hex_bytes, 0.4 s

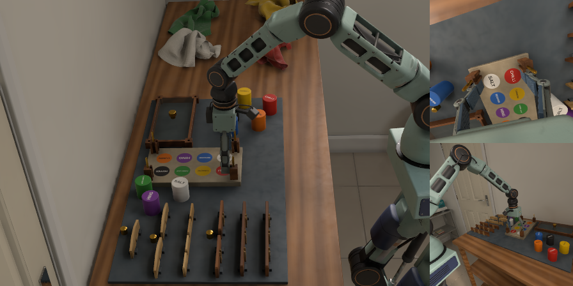R -47 1205 1523, -2 100 0, -6 0 -100, 99. Base. Camera 1261, -4 60 80, 100 7 0

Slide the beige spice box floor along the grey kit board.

A0C8097FD800800800485801800800
